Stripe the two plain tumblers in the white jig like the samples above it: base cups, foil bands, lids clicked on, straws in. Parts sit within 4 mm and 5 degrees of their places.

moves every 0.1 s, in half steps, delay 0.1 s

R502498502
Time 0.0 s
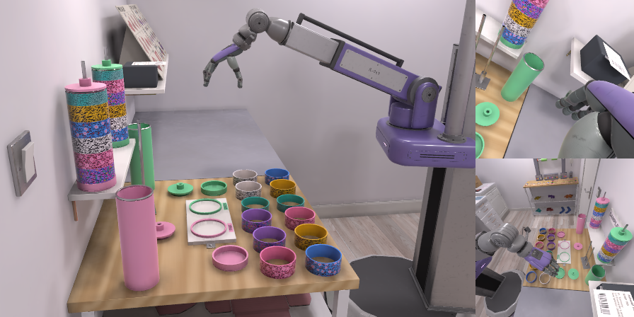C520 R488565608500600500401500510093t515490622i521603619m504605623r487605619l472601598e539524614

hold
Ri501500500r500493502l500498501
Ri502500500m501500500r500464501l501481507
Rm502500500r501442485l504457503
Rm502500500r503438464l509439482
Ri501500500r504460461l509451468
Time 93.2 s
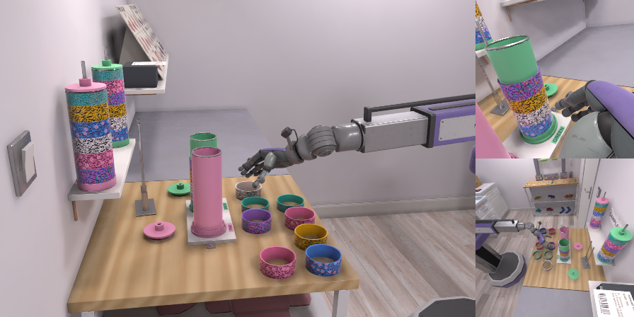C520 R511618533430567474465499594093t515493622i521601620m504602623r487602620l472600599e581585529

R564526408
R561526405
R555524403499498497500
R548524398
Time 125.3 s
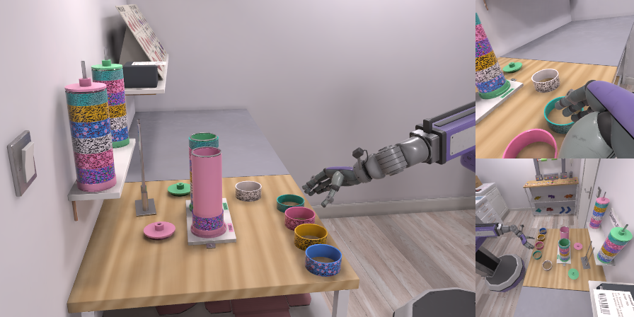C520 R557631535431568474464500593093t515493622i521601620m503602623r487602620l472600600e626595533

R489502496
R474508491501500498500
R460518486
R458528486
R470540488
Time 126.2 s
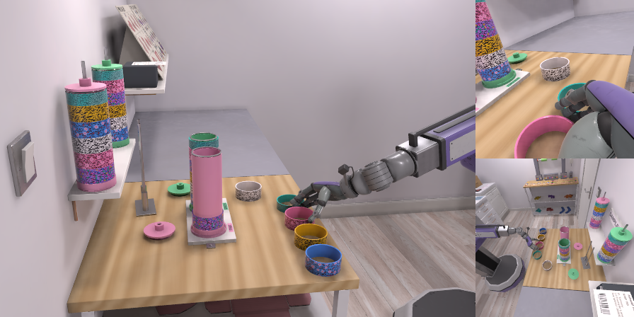C520 R548642531432568474465500593093t515493622i521601620m503602623r487602620l472600600e617604529

R501506503
hold
Rt500501500i500501500m501498500l500499501
Rt500504500i500498501m501494500r500496500l500497502
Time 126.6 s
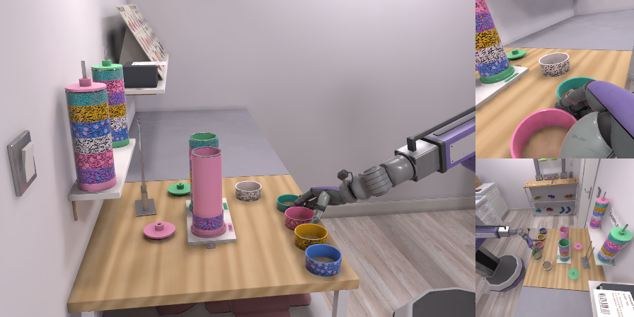C520 R548645531432568474465500593093t515493622i521601620m503602623r487602620l472600600e617607529

Ri500495502
Rt500504500i500492502m500494500l500496502
Rt500504500i500496501r500497499
Rt500501500i500501500m500499500r500496499l500497501
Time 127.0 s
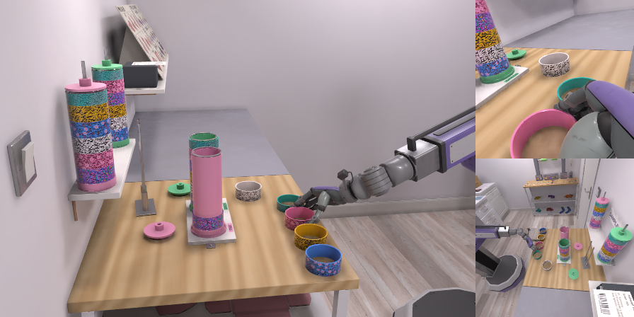C520 R548645531432568474465500593085t515496622i521596621m504596623r487598620l472596602e616606529

Rt500507501i500499500m500499500r500494500l500497501
Rt500512501i500495501m500497500
Rt501516501i500492502m500496501
Rm500495501
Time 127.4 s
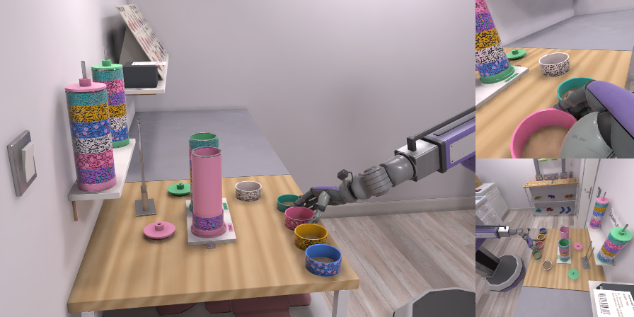C520 R548645531432568474465500593082t515499622i521597621m504595623r487592620l472592603e616606529

Ri499491502
Rm500494500r500499500l500499501
hold
Rt500515500
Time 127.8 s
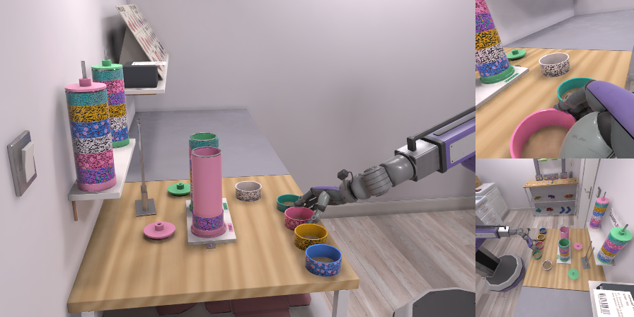C520 R548645531432568474464500593081t515499623i521596621m504594623r487592620l472592603e617606529

R502488501
R502466501
R497440501
R489416501
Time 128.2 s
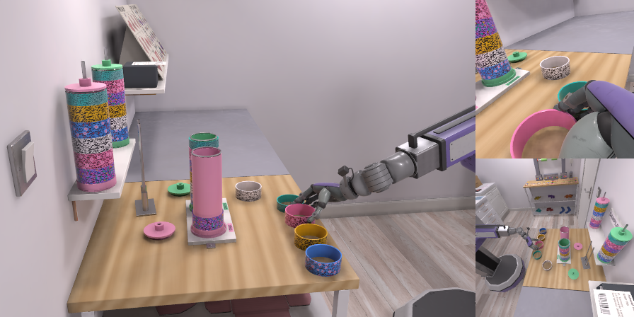C520 R548643531432568474464500593081t515499622i521596621m504594623r487591620l472591604e617604529

R473404497
R455402491
R439404487
R432404487
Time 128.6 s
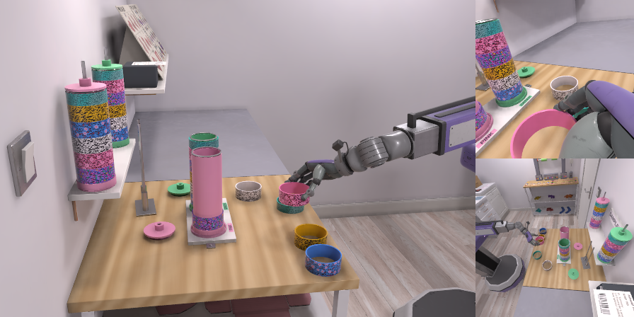C520 R541622530432569474465500593081t515499622i521596621m504594623r487591620l472591604e612589528

R431402487
R431402487
R431404487
R431404487
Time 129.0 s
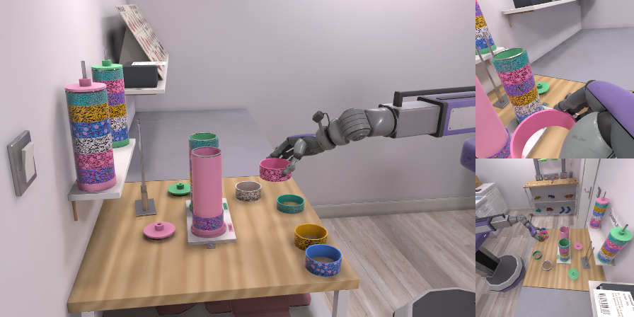C520 R527603526432569474465500594081t515499622i521596621m504594623r487591620l472591604e598573525

R431406487
R429406486
R420418485
R408434483
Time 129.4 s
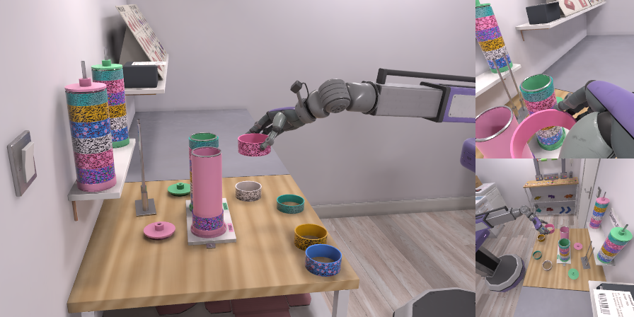C520 R512584523432569474464500593081t515499622i521596621m504594623r487591620l472591604e584557521

R398458484
R395484485
R407504487499500504500
R429516490
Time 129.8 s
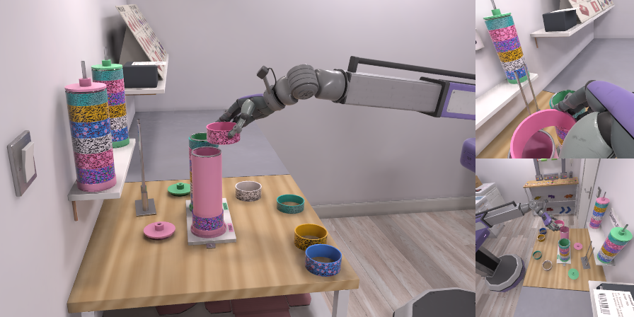C520 R494577520432569474465500594081t515499622i521596621m504594623r487591620l472591604e563549517

R458516494
R484506499
hold
R503498503
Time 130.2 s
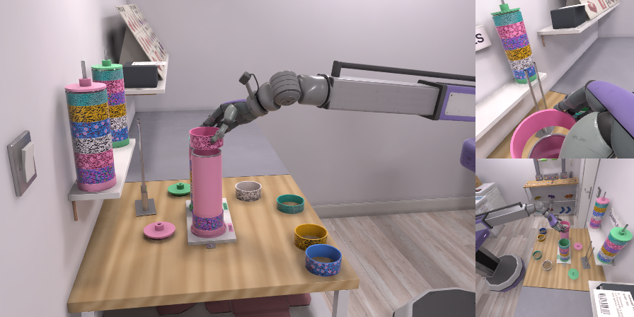C520 R483580518431568474465500594081t515499622i521596621m504594623r487591620l472591604e553552515

hold
R501500503
R501510504
R499520504
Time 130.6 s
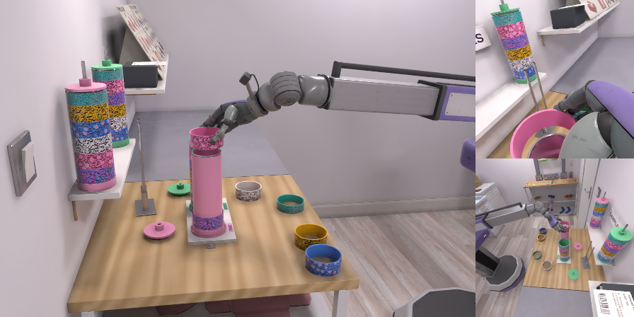C520 R483580518431568474465500594081t515499622i521596621m504594623r487591620l472591604e553552515

R499528504499500502500
R501530504
R501538503t502516501i500493502
R501552503
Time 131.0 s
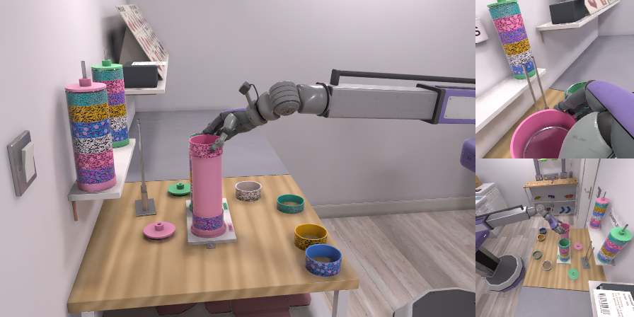C520 R483586518431567474465500593081t515499622i521596621m504594623r487591620l472591604e553557515

R501576503
R501592503
R501604503
R502606501
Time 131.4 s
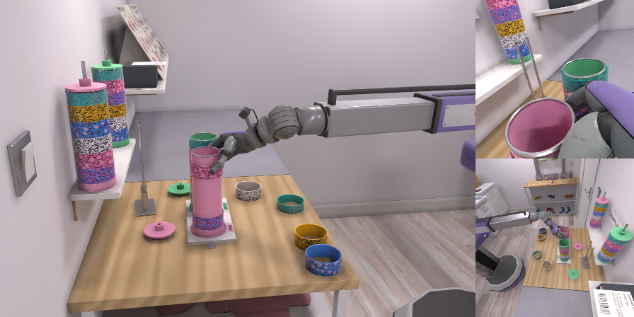C520 R482603518431567474464500593081t515499622i521596621m504594623r487591620l472591604e553570515

R504600501
R504590501
R501570503
R501548503t500512501i500495501m500497500
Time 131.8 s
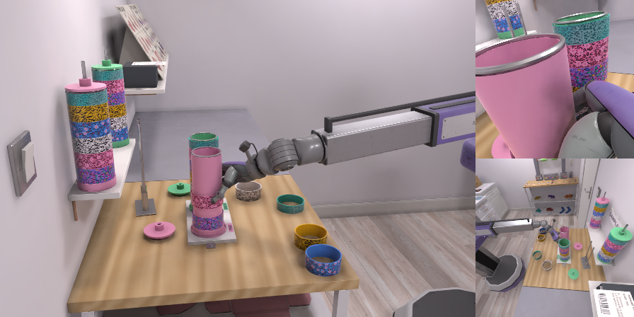C520 R483622518431567474464500593081t515499623i521596621m504594623r487591620l472591604e553588515

R501524503t500504500i500498500m500499500
Rt500499500i500501500m500501500
Rr500501500l500501500
Rt500499500i500501500m500501500r500502500
Ri500501500m500501500l500502499
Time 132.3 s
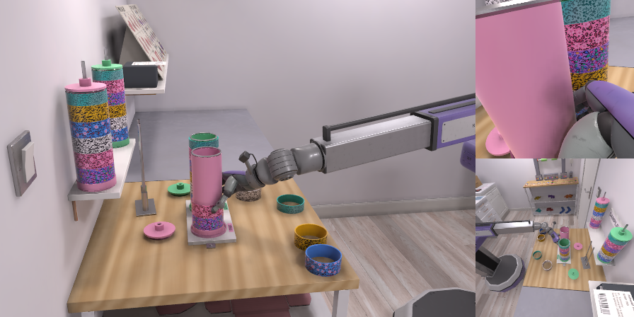C520 R483628518431567474465500594085t515496622i521598621m504595623r487592620l472592603e553594515

Rt500497500i500503499m500503500r500504500l500503499
Rt500496500i500503499m500504500r500504500l500503499
Rt500497500i500503499m500504500r500504500l500503499
Rt500499500m500504500r500506500l500504498
Rm500503500r500506500l500505497
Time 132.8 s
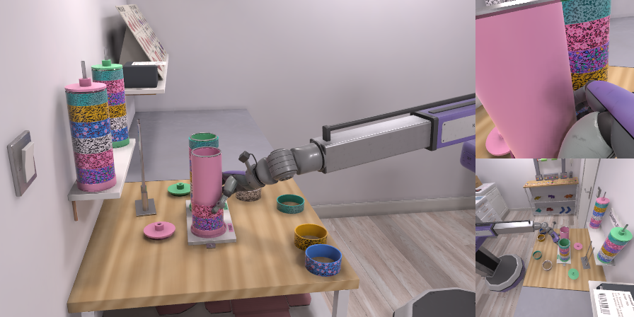C520 R483628518431567474465500594093t515493622i521601620m504599623r487597620l472595602e553594515

hold
hold
R520494509m500501500
R542492521
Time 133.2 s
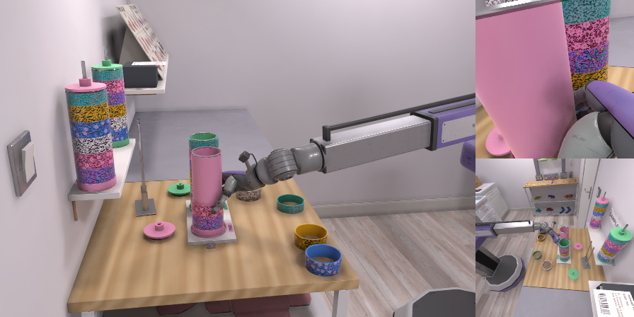C520 R483628518431567474465500594093t515493622i521601620m504602623r487602620l472600600e553594515

R563492539
R571494556
R574500574
R571504588501500498500
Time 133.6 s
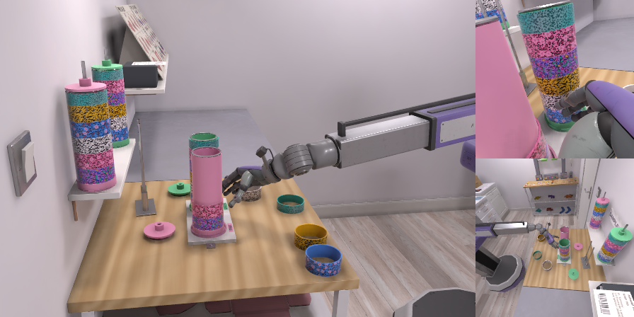C520 R493627525431567474464500593093t515493622i521601620m504602623r487602620l472600600e564593522

R564508596
R558508601
R551506602
R546504605
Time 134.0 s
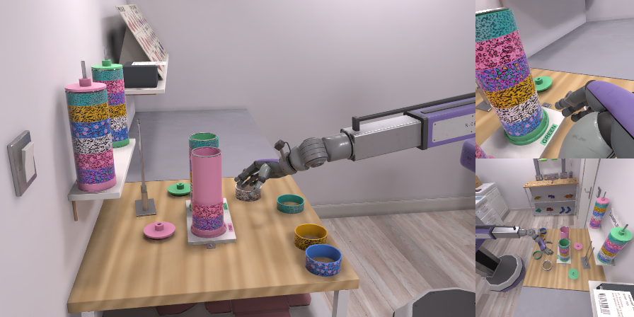C520 R508629546431568474464500593093t515493622i521601620m504602623r487602620l472600599e578594538

R539504607
R536506610
R535506607
R533504600
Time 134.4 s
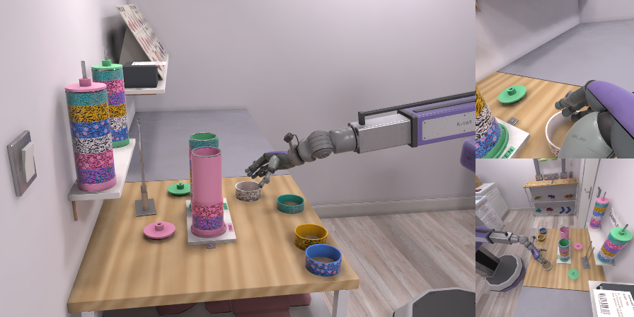C520 R516631568431567473464500593093t515493622i521601620m504602623r487602620l472600599e586595557

R527502581
R518502559
R510500533
R504498512
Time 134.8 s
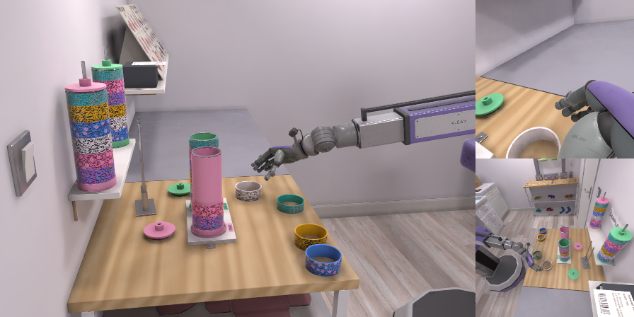C520 R520631582431568473464500593093t515493622i521601620m504602623r487602620l472600599e592596571

hold
hold
R487502494
R475506487
R464516483501500498500
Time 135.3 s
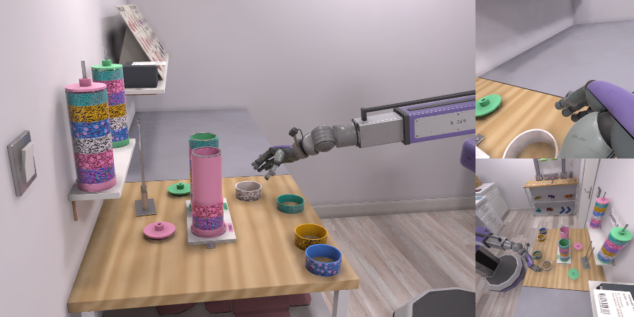C520 R520632583431568474464500593093t515493622i521601620m504602623r487602620l472600599e591596572

R462526482
R470542488
R485550495
R494548498
